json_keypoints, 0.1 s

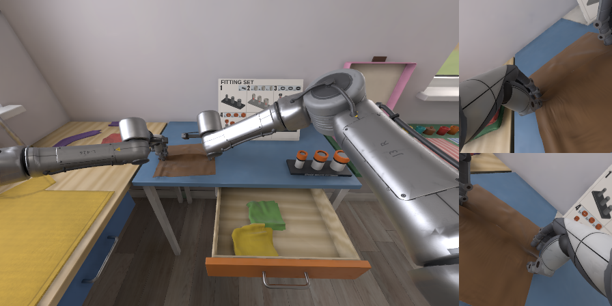R 732 91 786, 0 0 -100, 100 8 0, 36, tips 14 24 134, 26 77 135, 7 77 136, -11 44 72. L 718 296 776, 3 0 -100, -100 -8 -3, 0, tips 18 -45 133, 25 -60 135, 7 -59 135, -11 -46 61. Base. Head 0 38. Camera 142 2 1255, 79 0 -62, 0 -100 0
{"right": {"points": [732.4, 90.8, 905.7, 703.9, 88.4, 785.8, 760.1, 92.9, 785.5], "thumb": [14.3, 24.4, 134.2], "index": [25.5, 77.0, 135.3], "middle": [6.5, 77.0, 135.6], "ring": [-10.6, 43.6, 71.7]}, "left": {"points": [714.7, 295.3, 896.1, 708.0, 294.8, 775.9, 727.9, 296.4, 776.4], "thumb": [17.7, -44.6, 133.1], "index": [25.1, -59.9, 135.3], "middle": [6.7, -59.4, 134.5], "ring": [-10.9, -46.2, 60.7]}, "base": [0.0, 0.0, 0.000], "head": [0.001, 0.663]}

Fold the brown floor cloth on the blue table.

{"right": {"points": [732.6, 90.9, 905.5, 701.6, 88.3, 785.6, 762.6, 93.2, 785.4], "thumb": [14.0, 22.3, 134.2], "index": [25.5, 78.8, 135.3], "middle": [6.5, 78.8, 135.6], "ring": [-10.6, 43.6, 71.8]}, "left": {"points": [714.8, 295.4, 894.4, 707.7, 294.8, 774.2, 727.9, 296.4, 774.7], "thumb": [17.6, -52.5, 130.2], "index": [24.2, -55.4, 133.9], "middle": [6.4, -56.5, 132.9], "ring": [-10.9, -46.1, 61.1]}, "base": [-0.1, 0.0, 0.000]}
